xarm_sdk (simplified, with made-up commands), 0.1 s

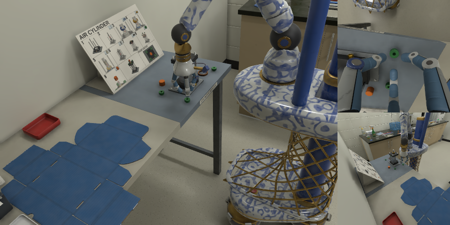R 365 243 878, -1 0 -100, 34 94 -1, 35, tips 0 -25 147, 22 12 146, -22 13 147. Base. Camera -215 1106 1580, 49 -62 -61, -82 -56 -10
arm.set_servo_cartesian([364.8, 243.4, 877.9, -179.5, -0.6, 160.0])
arm.set_gripper_position(208)
arm.move_thumb(0.0, -25.1, 146.6)
arm.move_index(21.9, 12.4, 146.4)
arm.move_middle(-22.4, 12.9, 147.0)
base.move(0.0, 0.0, 0.0)

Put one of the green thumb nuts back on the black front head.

arm.set_servo_cartesian([363.3, 244.7, 843.3, -179.9, -0.3, 160.1])
arm.move_thumb(0.0, -24.6, 146.6)
arm.move_index(22.0, 12.5, 146.3)
arm.move_middle(-22.3, 12.9, 147.0)
base.move(0.1, 0.0, 0.0)
